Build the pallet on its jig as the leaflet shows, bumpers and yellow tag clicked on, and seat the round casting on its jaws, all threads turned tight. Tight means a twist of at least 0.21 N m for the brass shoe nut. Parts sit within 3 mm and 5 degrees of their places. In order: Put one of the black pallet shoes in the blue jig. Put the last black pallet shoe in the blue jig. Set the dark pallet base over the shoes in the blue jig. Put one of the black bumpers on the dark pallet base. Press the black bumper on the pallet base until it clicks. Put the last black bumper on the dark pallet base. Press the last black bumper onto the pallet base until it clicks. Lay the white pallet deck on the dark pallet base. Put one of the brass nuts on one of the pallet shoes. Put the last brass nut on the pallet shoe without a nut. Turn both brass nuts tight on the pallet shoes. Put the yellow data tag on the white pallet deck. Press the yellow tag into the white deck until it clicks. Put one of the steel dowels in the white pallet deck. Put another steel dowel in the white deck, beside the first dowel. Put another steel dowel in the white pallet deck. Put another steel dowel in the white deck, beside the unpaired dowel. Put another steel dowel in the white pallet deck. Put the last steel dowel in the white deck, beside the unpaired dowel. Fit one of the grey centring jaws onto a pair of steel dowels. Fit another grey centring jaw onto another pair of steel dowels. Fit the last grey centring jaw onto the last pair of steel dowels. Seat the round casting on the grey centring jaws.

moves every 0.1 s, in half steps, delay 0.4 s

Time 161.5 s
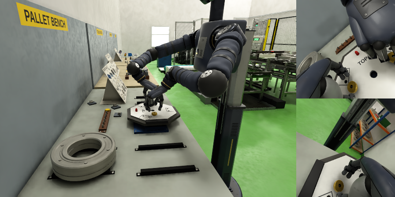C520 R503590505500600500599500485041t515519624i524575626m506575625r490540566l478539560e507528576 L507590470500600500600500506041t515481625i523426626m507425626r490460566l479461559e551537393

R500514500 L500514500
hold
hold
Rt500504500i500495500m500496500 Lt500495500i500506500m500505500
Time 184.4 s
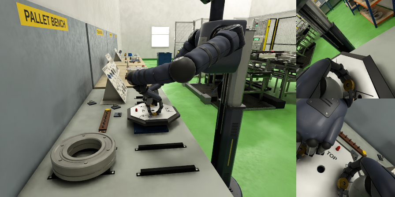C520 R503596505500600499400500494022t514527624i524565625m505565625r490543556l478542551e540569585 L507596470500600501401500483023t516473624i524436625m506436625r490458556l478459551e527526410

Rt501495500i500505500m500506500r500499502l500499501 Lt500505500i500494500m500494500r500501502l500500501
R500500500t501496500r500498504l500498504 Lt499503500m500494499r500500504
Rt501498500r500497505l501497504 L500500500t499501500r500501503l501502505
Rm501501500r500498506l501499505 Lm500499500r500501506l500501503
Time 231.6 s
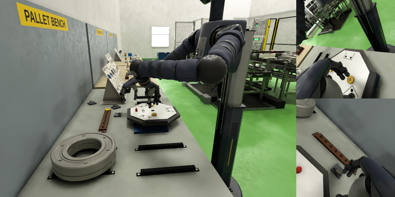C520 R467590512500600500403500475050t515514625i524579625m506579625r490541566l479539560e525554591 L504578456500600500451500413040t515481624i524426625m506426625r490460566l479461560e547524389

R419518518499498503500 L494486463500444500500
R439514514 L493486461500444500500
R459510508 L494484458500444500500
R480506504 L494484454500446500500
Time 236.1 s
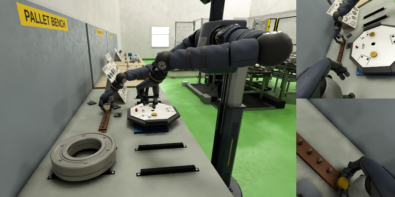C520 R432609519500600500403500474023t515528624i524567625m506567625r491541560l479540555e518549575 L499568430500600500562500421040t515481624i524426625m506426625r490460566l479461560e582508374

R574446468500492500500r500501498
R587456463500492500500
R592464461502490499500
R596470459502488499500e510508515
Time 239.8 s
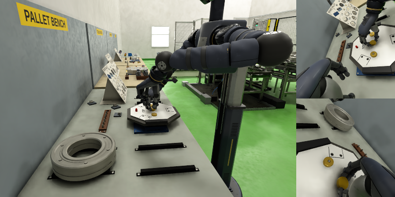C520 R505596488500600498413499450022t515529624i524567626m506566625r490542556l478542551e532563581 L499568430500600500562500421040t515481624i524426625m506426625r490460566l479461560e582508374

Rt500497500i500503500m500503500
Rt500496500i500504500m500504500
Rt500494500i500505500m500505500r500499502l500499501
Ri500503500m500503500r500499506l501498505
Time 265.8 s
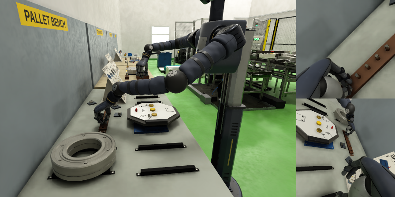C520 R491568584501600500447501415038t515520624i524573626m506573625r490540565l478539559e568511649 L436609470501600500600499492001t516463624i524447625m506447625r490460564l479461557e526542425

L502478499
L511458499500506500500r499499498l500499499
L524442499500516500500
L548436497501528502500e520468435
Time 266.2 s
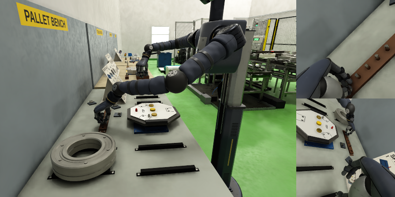C520 R491568584501600500447501415038t515520624i524573626m506573625r490540565l478539559e568511649 L436609470501600500600499492002t515463624i524447625m506447626r491460560l479461554e526542425

L572438496500540500500t500493498i499503499m500504498r500499499l500499499
L588446495500550500500t500492497m499505497r500499499
L596456497500554500500i499504498l500499499
L597464496500556500500t500491497r500499499l500499499
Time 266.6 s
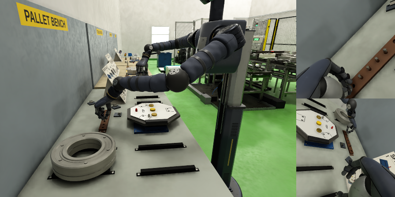C520 R491568585501600500447501415038t515520624i524573626m506573625r490540565l478539559e568511649 L439600470500600500599500486002t515463624i524447625m506447626r490460558l479460553e527539419

L597470496502558499500m500505498r500499499
L600476497502556499500i499504499r500499499
L602482496500554500500
L597500496499548498500
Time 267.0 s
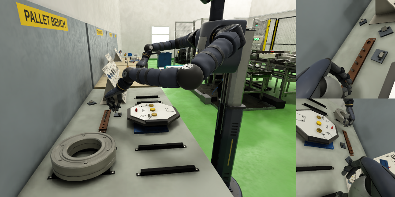C520 R491568584501600500447501415038t515520624i524573626m506573625r490540565l478539559e567511649 L457588470499600500588501453001t515463624i524447625m506447625r490459558l478459552e536533403

L584518497501540497500e535488472
L555534498501528497500
L527540499500514500500
L511534499t500494499i499503499r500499499
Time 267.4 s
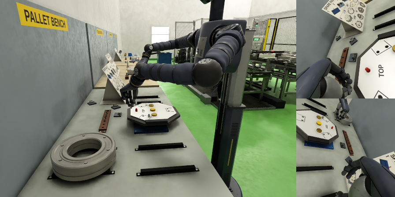C520 R491568584501600500447501415038t515520624i524573626m506573625r490540565l478539559e567511649 L478583469497600500561502421000t515462623i524448625m506447625r490458557l478458551e547527391

L502518499502502499500t499495499i499502499m500504498r500499500
L500506500
Lr500500501
Ll501500501
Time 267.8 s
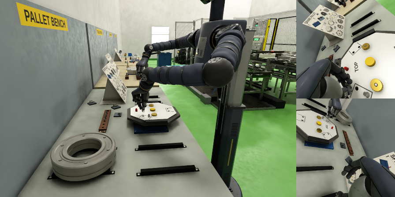C520 R491568584501600500447501415038t515520624i524573626m506573625r490540565l478539559e568511649 L491589469498600500543501410000t515463623i524448625m506447625r490458557l478458551e552527387

hold
hold
hold
L500502500
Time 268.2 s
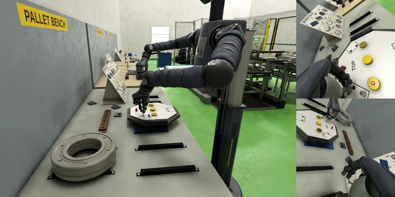C520 R491568584501600500447501415038t515520624i524573626m506573625r490540565l478539559e568511649 L492591469498600501543502410001t515463624i523447625m506447625r490457557l478458552e552528388

L500508500499500503500
L500512500
L500514500501500502500
L499516498
L502516499
L502512499
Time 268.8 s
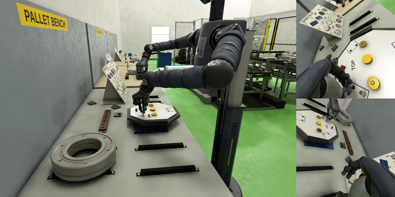C520 R491568584501600500447501415038t515520624i524573626m506573625r490540565l478539559e568511649 L491592469497600501543502410001t515463624i523447625m506447625r490457557l479458552e553528388

L500506500
hold
hold
Lt499495499i500501500m500503499
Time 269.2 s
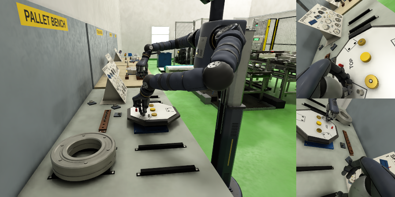C520 R491568584501600500447501415038t515520624i524573626m506573625r490540565l478539559e568511649 L491596468497600501543502410001t515463624i523448625m506447625r490457557l479458552e553529388

Lt500498500m500501500
Lt500501500i500499500m500499500
Lt500502500i500498500m500498500
Lt500504500i500496500m500497500
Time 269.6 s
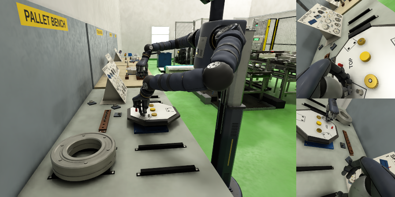C520 R491568584501600500447501415038t515520624i524573626m506573625r490540565l478539559e568511649 L491596468497600501543502410001t515463624i523448625m506447625r490457557l479458552e553530388

Lt500505500i500495500m500496500
Lt500508500i500490500m500489500r500500502l500501502
Lt500504500m500491500r500503504l501503503
Lr500501504l500501503
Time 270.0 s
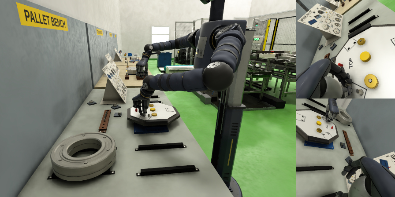C520 R491568584501600500447501415038t515520624i524573626m506573625r490540565l478539559e568511649 L491596468497600501543502410005t515465624i524446625m506445626r490457557l479458552e553530388

Ll500501502
Li500499500m500500499r500500502l500500502
Lr500500502
Ll500500502
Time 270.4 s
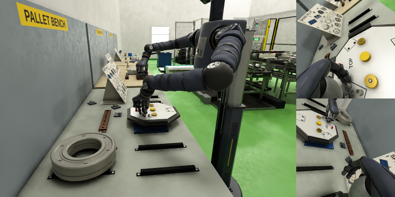C520 R491568584501600500447501415038t515520624i524573626m506573625r490540565l478539559e568511649 L491596468497600501543502410021t515472625i524436625m506435626r490459560l479460554e553530388

Lr500500502
Lr500500502l500500502
hold
Lr500501501
L500498500r500501501l501500501
L500490500
L498480501t500502500i500498500m500498500
L484468504500492500500
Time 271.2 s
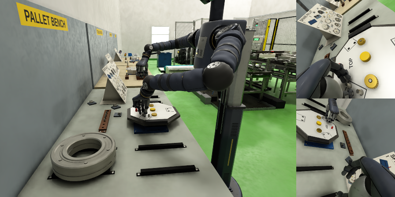C520 R491568584501600500447501415038t515520624i524573626m506573625r490540565l478539559e568511649 L491596468497600501543502410022t515471625i524435625m506435625r490459565l478461559e553530388

L465460507500482500500i500499500
L437470513501470497500
L413490519501458497500
L404504519499448498500
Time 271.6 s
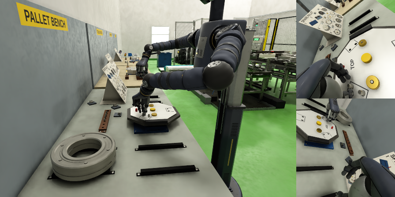C520 R491568584501600500447501415038t515520624i524573626m506573625r490540565l478539559e568511649 L491593469497600501543502410023t515472625i524434625m506434625r490460566l479461559e553529388

L406512518499444498500
L410516518500444500500e451524557
L412520517500444500500e452524564
L410522518498444501500e450526573
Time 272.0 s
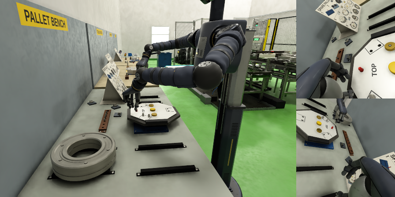C520 R491568584501600500447501415038t515520624i524573626m506573625r490540565l478539559e568511649 L476588472498600501565502424025t515473625i524433625m506433625r490460566l479461559e546530393

L408524519498446501500
L414524518498454501500
L426522514498466501500
L448514509498478501500
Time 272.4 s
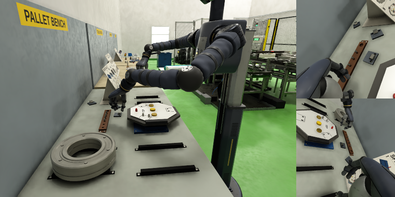C520 R491568584501600500447501415038t515520624i524573626m506573625r490540565l478539559e568511649 L456592475500600501591500458025t515473625i524433625m506433625r490460566l479461559e535535405

L469508505498488501500
L485506501499494503500
hold
L502502499500500500500
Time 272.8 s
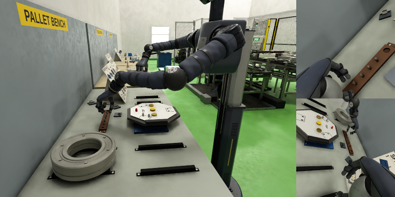C520 R491568585501600500447501415038t515520624i524573626m506573625r490540565l478539559e568511649 L438597479501600500599499488025t515473625i524433625m506433625r490460566l479461559e525539423

L502500499
hold
hold
L500508500
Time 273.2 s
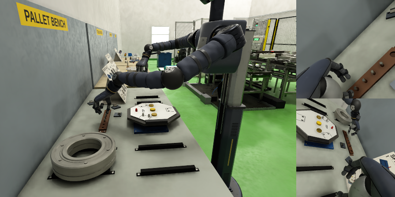C520 R491568584501600500447501415038t515520624i524573626m506573625r490540565l478539559e568511649 L435598479500600500600500492025t515473625i524433625m506433625r490460566l479461559e523539428

L500516500
L500530500
L500538500
L501538502501500502500
L501532502
L502522499
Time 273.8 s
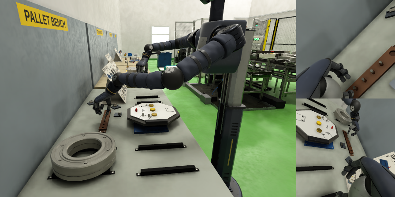C520 R491568584501600500447501415038t515520624i524573626m506573625r490540565l478539559e568511649 L435599479500600500600500492025t515473625i524433625m506433625r490460566l479461559e523540428

L500510500
hold
hold
Lt500495500i500504500m500503500
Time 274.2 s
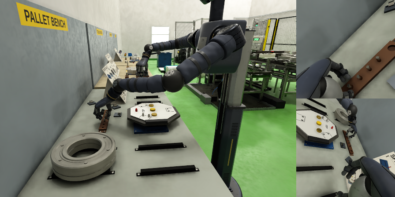C520 R491568584501600500447501415038t515520624i524573626m506573625r490540565l478539559e568511649 L435608479500600500600500492025t515473625i524433625m506433625r490460566l479461559e524543431

Lt500494500i500505500m500504500
Lt500494500i500505500m500504500
Lt500495500i500505500m500504500
Lt500495500i500505500m500504500
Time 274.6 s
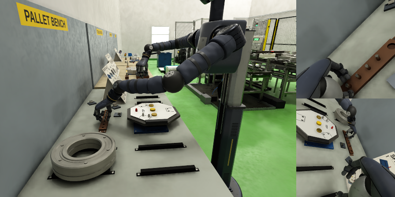C520 R491568584501600500447501415038t515520624i524573626m506573625r490540565l478539559e568511649 L435609479500600500600500492025t515473625i524433625m506433625r490460566l479461559e524544431

Lt500495500i500506500m500504500
Lt500495500i500506500m500504500
Lt500495500i500506500m500504501
Lt500499499i500506499m500504500
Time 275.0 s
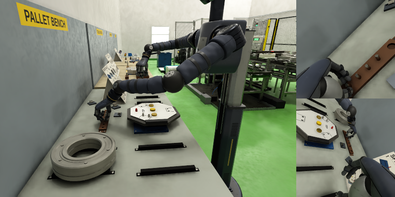C520 R491568584501600500447501415038t515520624i524573626m506573625r490540565l478539559e568511649 L435609479500600500600500492013t515466625i524440626m506438625r490460566l479461559e524544431

Lt500498499i500503499m500500499
Lt500493498i499502499m500502499
Lt501487496i499502499m500503498r500500497l500500497
Lt501487496i498504498m500505498
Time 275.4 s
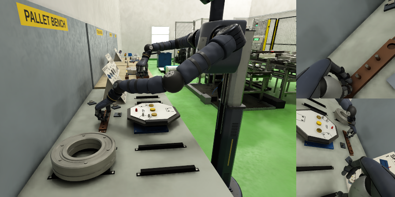C520 R491568584501600500447501415038t515520624i524573626m506573625r490540565l478539559e568511649 L435609479500600500600500492003t515462625i524446626m506442626r490460566l479461559e524544431

Lr500500497
Lt501490497r500500497l501500498
Lr500500497l501499498
L499500498l501499498
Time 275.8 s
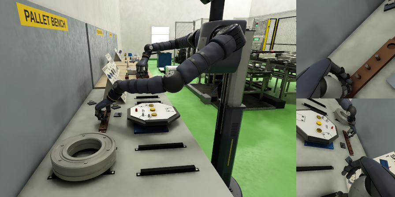C520 R491568584501600500447501415038t515520624i524573626m506573625r490540565l478539559e568511649 L435609479500600500600500492001t515460624i524447626m506443625r490460564l479461558e524544431

Lr500500497l500500498
L499492498
L500478500r500499497l500500498e495486491
L500456500e492476484
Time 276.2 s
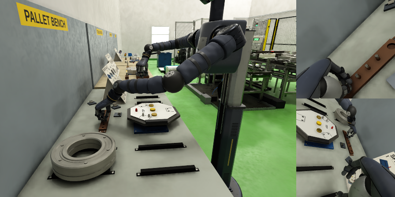C520 R491568584501600500447501415038t515520624i524573626m506573625r490540565l478539559e568511649 L435609479500600500600500492000t515460624i523447625m506443625r490460561l479460555e524544431

L500434500
L500420500r499499499l500499499
L500416500
L502430499
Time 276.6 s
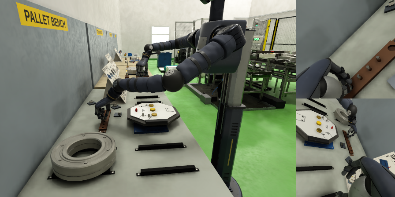C520 R491568584501600500447501415038t515520624i524573626m506573625r490540565l478539559e568511649 L435605479500600500600500492000t515460624i524447625m506443625r491459558l479460553e524543430

L501450502m499506497r500499499l500499499
L500472500
L500490500
L500498500
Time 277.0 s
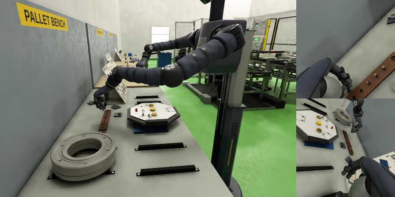C520 R491568584501600500447501415038t515520624i524573626m506573625r490540565l478539559e567511649 L435588479499600500600501492000t515460624i524447625m506443625r490458557l478459552e522536426

hold
hold
B497500504
B489500517
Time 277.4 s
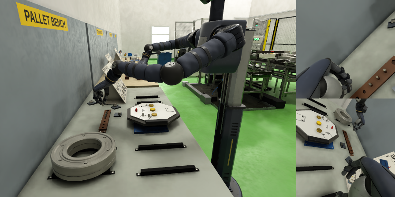C520 R491568584501600500447501415038t515520624i524573626m506573625r490540565l478539559e567511649 L435583479500600500600500492000t515460624i523447625m506443625r490458556l478458551e522534424

B478499533
R506496495 L507496492 B469499545
B462499552
B459498557
R501500502 B461498558
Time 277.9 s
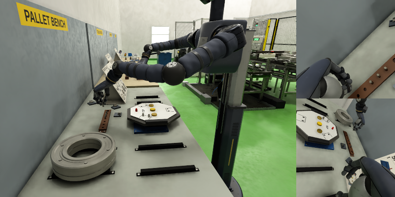C520 R490568582501600500449501414038t515520624i524573626m506573625r490540565l478539559e566511648 L437584475500600500600500494000t515460624i523447625m506443625r490458556l478458551e526534423

B466499551
B474499538
R496502502 B485500523
Lt500491497r500499500
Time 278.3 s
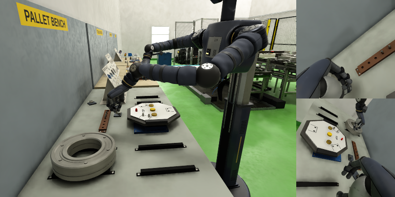C520 R497568563501600501464501407038t515520624i524573626m506573625r490540565l478539559e559511641 L463583449500600500599500511000t515460624i523447625m506443625r490458556l478458551e558534412

R495502503 L493502504
hold
hold
hold
